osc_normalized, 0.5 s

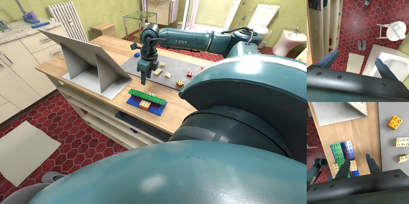R 421 -380 94, 13 5 -99, 30 -95 -1, 48. L 611 239 317, 0 0 -100, -25 97 0, 110. Base. Head -48 49. Camera 81 -58 462, 44 -48 -76, -74 -67 0

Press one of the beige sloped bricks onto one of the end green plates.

[-0.013, -0.715, -0.024, -0.046, 0.125, 0.021, 0.13, 0.000, 0.000, 0.000, 0.000, 0.000, 0.000, -1.00, 0.000, 0.000, 0.000, 0.000, 0.000]
